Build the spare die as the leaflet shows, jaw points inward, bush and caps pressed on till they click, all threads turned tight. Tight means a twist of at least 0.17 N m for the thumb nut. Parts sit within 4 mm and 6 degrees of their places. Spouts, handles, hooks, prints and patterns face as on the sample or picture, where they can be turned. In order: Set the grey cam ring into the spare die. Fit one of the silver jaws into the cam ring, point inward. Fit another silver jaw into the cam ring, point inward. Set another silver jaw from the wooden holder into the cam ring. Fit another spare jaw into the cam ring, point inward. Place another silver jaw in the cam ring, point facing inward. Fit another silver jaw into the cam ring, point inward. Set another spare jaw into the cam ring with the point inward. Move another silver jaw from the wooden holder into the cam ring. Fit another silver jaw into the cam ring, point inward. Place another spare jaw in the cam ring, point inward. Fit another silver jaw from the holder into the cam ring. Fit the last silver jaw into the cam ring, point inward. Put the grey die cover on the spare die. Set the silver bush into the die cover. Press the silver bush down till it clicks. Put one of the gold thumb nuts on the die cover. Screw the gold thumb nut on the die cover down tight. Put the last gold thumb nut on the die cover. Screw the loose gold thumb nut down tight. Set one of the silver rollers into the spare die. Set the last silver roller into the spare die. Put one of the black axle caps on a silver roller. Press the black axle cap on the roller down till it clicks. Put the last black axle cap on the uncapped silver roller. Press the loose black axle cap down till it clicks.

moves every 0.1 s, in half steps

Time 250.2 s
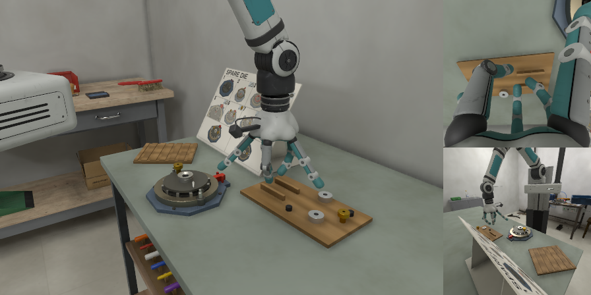C522 R528585418500600500535500594032t500476647i610464631m514519647r486519646l392465634e470440393

R617498440500434500500
R615498439500438498500
R611500443498444498500
R596506452498462498500
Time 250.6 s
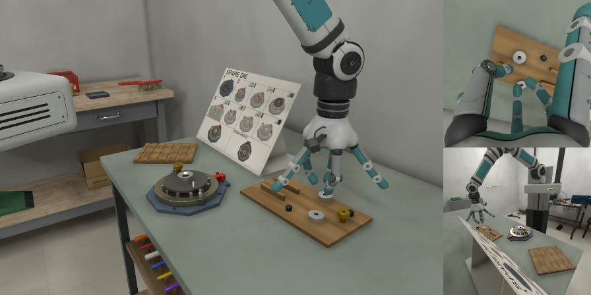C522 R553585405499600500492500600032t500476647i610464631m514519647r486519646l392465634e481450385

R573516462500480498500
R540532479500492498500
R511542493
R498530500
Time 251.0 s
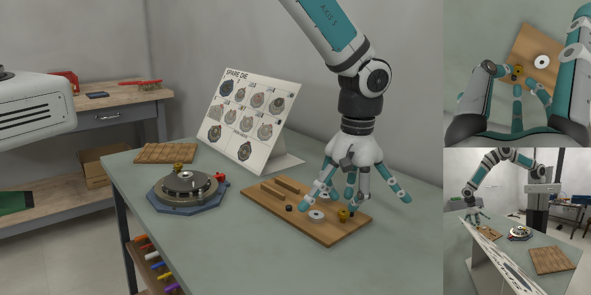C522 R561593401499600500486500599032t500476647i610464632m514519647r486519646l392465634e487461383

R496508502500500498500
R496498500
hold
hold
hold
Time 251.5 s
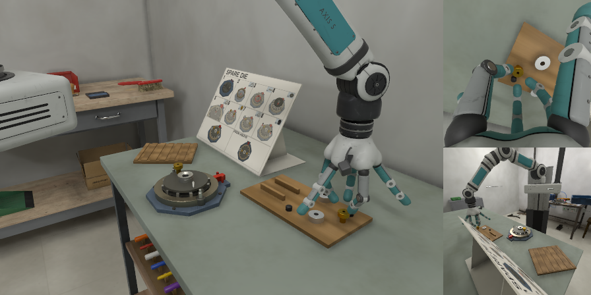C522 R560593401500600500486500599032t500476647i610464631m514519647r486519646l392465634e487462383

R496496502
hold
R496496502
hold
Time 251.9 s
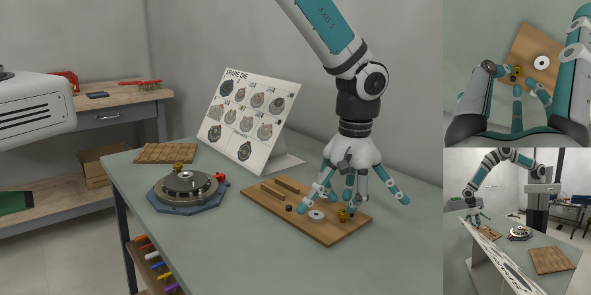C522 R560593402500600500486500599032t500476647i610464631m514519647r486519646l392465634e487462383

hold
hold
R498514500
R498530500
R498532500
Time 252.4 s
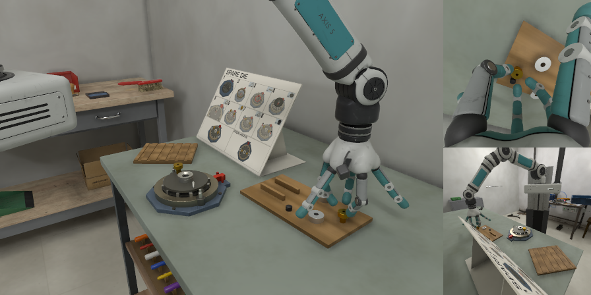C522 R560596402500600500486500599032t500476647i610464631m514519647r486519646l392465634e488464383

R496520500
R496508498
hold
hold
